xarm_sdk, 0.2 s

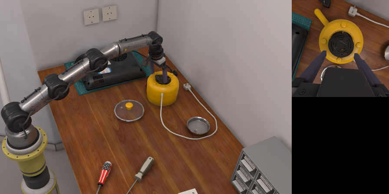R 676 130 906, 19 6 -98, 29 -96 0, 80. Camera 56 -957 1934, 33 65 -69, 90 -42 3
arm.set_servo_cartesian([675.9, 129.9, 905.7, -179.8, -11.3, 16.7])
arm.set_gripper_position(850)

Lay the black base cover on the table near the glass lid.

arm.set_servo_cartesian([676.3, 128.8, 892.9, -180.3, -10.9, 17.9])
